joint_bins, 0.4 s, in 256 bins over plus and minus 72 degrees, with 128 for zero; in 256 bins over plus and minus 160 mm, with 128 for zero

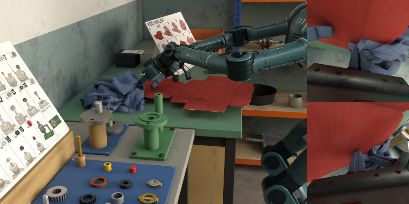R joints 76 5 -84 53 -105 31 -150, 687 89 39, 56 58 -58, -45 81 38, 0. L joints 78 27 -78 66 51 -51 38, 729 162 65, 72 -12 -68, 16 99 -1, 5. Torso joints 285. Base. Camera 309 1572 523, 23 -91 -34, -97 -24 -3

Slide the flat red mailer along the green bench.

127 127 128 125 129 126 126 0 129 128 129 128 129 126 127 0 128 128 128 128
